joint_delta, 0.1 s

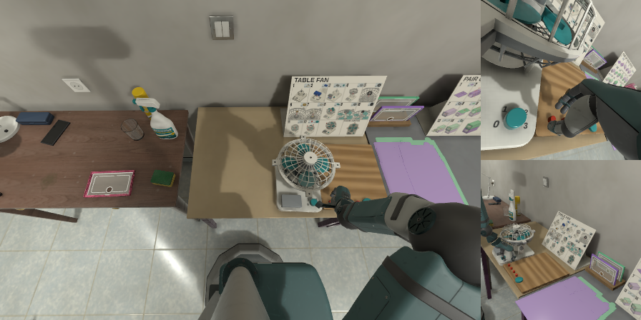R joints -56 53 116 -27 -2, 331 430 61, 2 -1 -100, 54 84 0, 27, tips 15 25 125, 21 68 126, 4 68 125. Torso joints 715. Base. Head 90 65. Camera -60 234 884, 0 42 -91, 100 0 0

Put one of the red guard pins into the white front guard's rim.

R503505494501502499t500500500i500500500m500500500 B500500500
